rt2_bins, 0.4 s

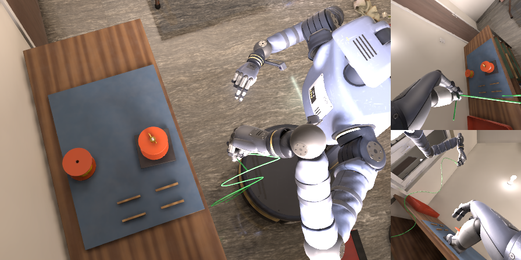R 328 -144 949, 52 67 -53, 33 42 85, 43, tips 15 18 124, 24 76 125, 6 75 125, -10 40 66, -21 39 59. L 456 213 1375, 34 23 -91, -62 78 -4, 0, tips 16 -44 125, 24 -51 126, 7 -48 126, -10 -43 56, -22 -42 51. Base. Camera 620 506 2355, -7 -36 -93, -99 15 1

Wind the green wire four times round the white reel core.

0 128 128 128 128 128 128 141 128 128 128 128 128 128 128 128 128 128 128 128 128 128 128 121 109 177 138 114 94 255 128 128 128 128 128 128 128 128 128 128 128 128 128 128 128 128 128 128
